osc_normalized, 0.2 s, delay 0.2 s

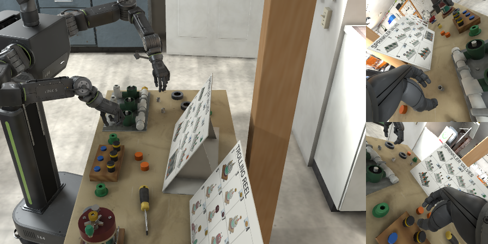R 486 -216 153, 0 0 -100, 88 48 0, 27, tips 12 20 105, 20 59 105, 6 59 105, -9 34 56, -18 33 50. L 534 162 112, -1 0 -100, -71 70 1, 35, tips 13 -15 104, 20 -63 105, 5 -63 105, -9 -34 55, -18 -33 50. Base. Camera 1089 -1310 995, -24 79 -56, 96 29 1

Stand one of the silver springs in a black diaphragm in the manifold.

[0.001, -0.002, -0.001, 0.000, 0.000, 0.000, 0.34, 0.000, 0.000, 0.000, 0.000, 0.000, 0.000, 0.000, 0.000, 0.000, 0.000, 0.000, 0.000, 0.000, 0.000, 0.000, 0.256, -0.068, -0.087, -0.003, 0.003, 0.191, 0.14, 0.000, 0.000, 0.000, 0.000, 0.000, 0.000, 0.000, 0.000, 0.000, 0.000, 0.000, 0.000, 0.000, 0.000, 0.000, 0.000, 0.000, 0.000]
